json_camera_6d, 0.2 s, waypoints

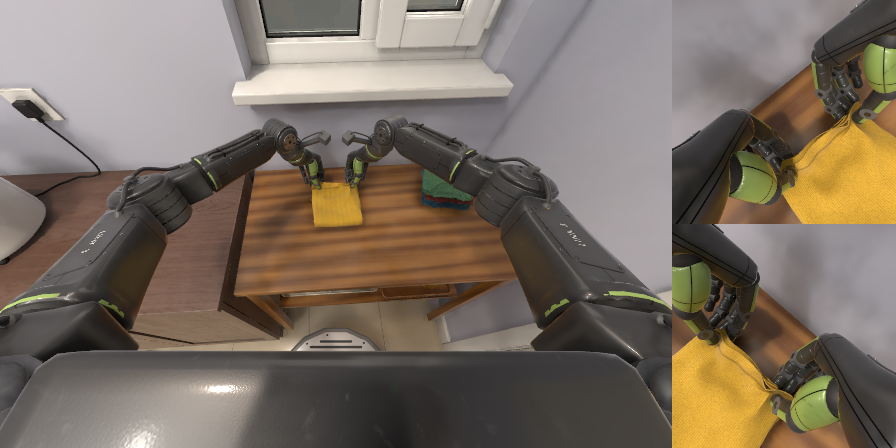R 51 -131 736, -16 79 59, -35 -61 71, 7, tips 16 38 123, 21 59 125, 5 60 124, -12 55 121, -28 58 109. L -53 -125 732, 23 77 60, -20 64 -74, 2, tips 16 -40 123, 21 -56 125, 4 -58 125, -12 -53 122, -28 -54 109. Base. Head 0 57. Camera 597, 0 -54 -84
{"right": {"position": [0.051, -0.131, 0.736], "rotation": [-0.923, 0.094, -0.374, -0.351, -0.609, 0.711], "gripper": 0.007, "thumb": [0.016, 0.038, 0.123], "index": [0.021, 0.059, 0.125], "middle": [0.005, 0.060, 0.124], "ring": [-0.012, 0.055, 0.121], "little": [-0.028, 0.058, 0.109]}, "left": {"position": [-0.053, -0.125, 0.732], "rotation": [0.954, -0.049, -0.297, -0.199, 0.638, -0.744], "gripper": 0.002, "thumb": [0.016, -0.040, 0.123], "index": [0.021, -0.056, 0.125], "middle": [0.004, -0.058, 0.125], "ring": [-0.012, -0.053, 0.122], "little": [-0.028, -0.054, 0.109]}, "base": [0.000, 0.000, 0.000], "head": [0.001, 1.002]}

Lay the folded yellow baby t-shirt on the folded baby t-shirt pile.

{"right": {"position": [0.050, -0.133, 0.724], "rotation": [-0.920, 0.106, -0.377, -0.353, -0.640, 0.682], "gripper": 0.005, "thumb": [0.016, 0.039, 0.122], "index": [0.021, 0.058, 0.125], "middle": [0.005, 0.059, 0.124], "ring": [-0.012, 0.055, 0.122], "little": [-0.028, 0.058, 0.109]}, "left": {"position": [-0.053, -0.128, 0.720], "rotation": [0.954, -0.036, -0.299, -0.199, 0.669, -0.716], "gripper": 0.000, "thumb": [0.016, -0.043, 0.122], "index": [0.021, -0.054, 0.124], "middle": [0.004, -0.057, 0.125], "ring": [-0.012, -0.053, 0.122], "little": [-0.027, -0.055, 0.109]}, "base": [0.000, 0.000, 0.000], "head": [0.001, 1.001]}
